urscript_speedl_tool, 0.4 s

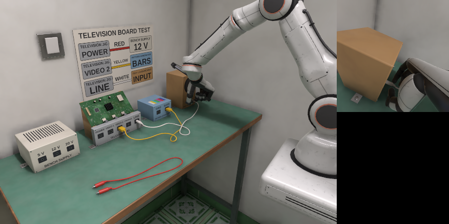R 133 479 1170, -19 97 18, 70 0 72, 6, tips 25 47 155, 25 87 157, 9 62 100, -14 57 92, -30 55 83. Base. Camera 508, 0 41 91, 100 0 0

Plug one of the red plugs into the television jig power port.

speedl(in_tool([-0.001, 0.000, -0.001, 0.00, 0.00, 0.00]), a=5)
rq_move(245)
set_thumb([-0.002, 0.003, -0.001])
set_index([0.002, -0.007, 0.001])
set_middle([-0.002, 0.000, 0.011])
set_ring([0.000, -0.001, 0.004])
set_little([0.002, 0.000, 0.005])
set_base([-0.001, 0.000, -0.001])
